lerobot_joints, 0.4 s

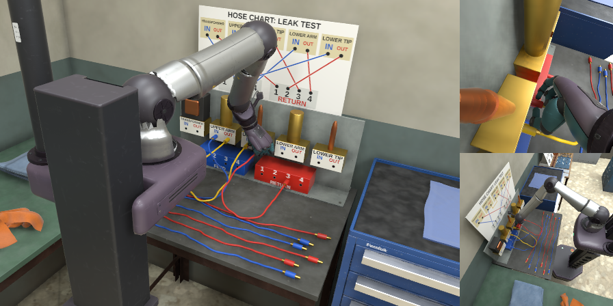R joints 17 77 33 74 93 -48 -18, 684 -25 119, 39 27 -88, -6 -95 -31, 9, tips 15 30 106, 19 63 108, 6 44 63, -10 43 56, -22 41 51. Torso joints 908. Base. Camera -554 -469 802, 80 36 -47, 44 -90 5
{"j1.pos": 16.9, "j2.pos": 76.7, "j3.pos": 33.3, "j4.pos": 73.5, "j5.pos": 92.9, "j6.pos": -48.0, "j7.pos": -18.0, "grip.pos": 9, "thumb_x.pos": 14.5, "thumb_y.pos": 29.8, "thumb_z.pos": 105.7, "index_x.pos": 18.9, "index_y.pos": 63.0, "index_z.pos": 108.1, "middle_x.pos": 6.2, "middle_y.pos": 44.5, "middle_z.pos": 63.2, "ring_x.pos": -10.4, "ring_y.pos": 43.2, "ring_z.pos": 56.0, "little_x.pos": -22.0, "little_y.pos": 41.3, "little_z.pos": 50.7, "t1.pos": 907.6, "forward.pos": 0.0, "left.pos": 0.0, "turn_left.pos": 0.0}

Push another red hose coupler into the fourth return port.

{"j1.pos": 19.5, "j2.pos": 69.9, "j3.pos": 32.5, "j4.pos": 83.6, "j5.pos": 90.0, "j6.pos": -46.9, "j7.pos": -18.7, "grip.pos": 16, "thumb_x.pos": 16.5, "thumb_y.pos": 25.8, "thumb_z.pos": 106.7, "index_x.pos": 16.9, "index_y.pos": 68.0, "index_z.pos": 108.1, "middle_x.pos": 6.1, "middle_y.pos": 43.6, "middle_z.pos": 73.7, "ring_x.pos": -9.8, "ring_y.pos": 40.6, "ring_z.pos": 65.4, "little_x.pos": -21.6, "little_y.pos": 38.7, "little_z.pos": 58.2, "t1.pos": 907.6, "forward.pos": -0.1, "left.pos": 0.0, "turn_left.pos": 0.0}
